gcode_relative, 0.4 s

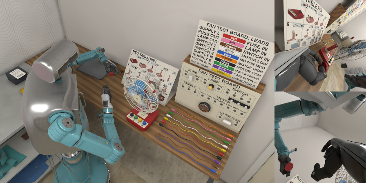R 316 170 230, 41 91 -2, -23 12 97, 30, tips 16 16 107, 16 78 108, 6 44 74. L 360 363 189, -19 -97 -13, -88 11 46, 2, tips 18 -33 107, 20 -55 109, 7 -45 63. Base. Camera 236 -894 1281, 18 68 -71, 97 -23 2

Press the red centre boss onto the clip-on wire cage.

T1 G91 G1 X-4.4 Y33.4 Z-2.3 A-0.1 B0.3 C0.2 S30.1
T2 G91 G1 X-27.9 Y-86.4 Z23.6 A-12.1 B-21.6 C-7.2 S0.0
